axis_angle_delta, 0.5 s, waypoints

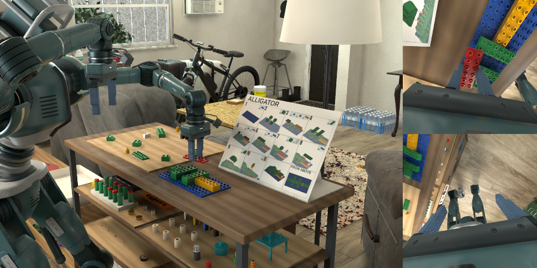R 332 -120 327, 0 0 -100, 0 -100 0, 110. L 522 215 76, -1 0 -100, -49 -87 0, 31. Base. Camera 825 -1292 590, -18 95 -27, 98 18 -1

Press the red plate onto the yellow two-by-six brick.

right position: 0.0 0.0 0.0
left position: 5.5 -10.3 -0.7; rotation: -0.01 -0.02 -1.00 10.4; gripper: 0.0
base: 0.0 0.0 0.1
